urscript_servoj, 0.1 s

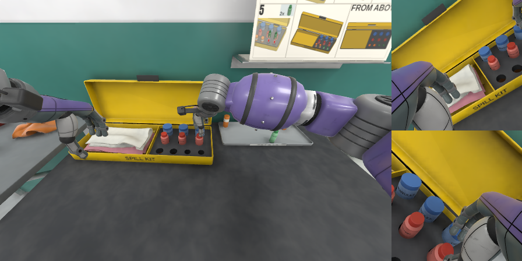R joints 121 27 -88 98 -126 75 -116, 604 -15 98, 5 -3 -100, 98 18 4, 29, tips 15 24 125, 24 69 125, 6 68 126, -10 40 66. L joints 129 79 -73 136 -103 85 -124, 434 253 192, 0 0 -100, -100 1 0, 60, tips 15 -9 124, 21 -84 125, 4 -84 125, -13 -85 121. Torso joints 340. Base. Head 0 38. Camera 197 0 413, 79 0 -62, 0 -100 0
servoj([2.1205, 0.4651, -1.5314, 1.7028, -2.2057, 1.3042, -2.0212]) # right
rq_move(177) # right
set_thumb([0.015, 0.024, 0.125]) # right
set_index([0.024, 0.069, 0.125]) # right
set_middle([0.006, 0.068, 0.126]) # right
set_ring([-0.010, 0.040, 0.066]) # right
servoj([2.2520, 1.3768, -1.2690, 2.3737, -1.7948, 1.4801, -2.1613]) # left
rq_move(96) # left
set_thumb([0.015, -0.009, 0.124]) # left
set_index([0.021, -0.084, 0.125]) # left
set_middle([0.004, -0.084, 0.125]) # left
set_ring([-0.013, -0.085, 0.121]) # left
set_torso([0.340])
set_base([0.000, 0.000, 0.0000])
set_head([-0.0015, 0.6626])

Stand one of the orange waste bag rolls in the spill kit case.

servoj([2.1253, 0.4651, -1.5282, 1.7023, -2.1988, 1.3083, -2.0245]) # right
rq_move(176) # right
set_index([0.024, 0.070, 0.126]) # right
set_middle([0.004, -0.085, 0.125]) # left
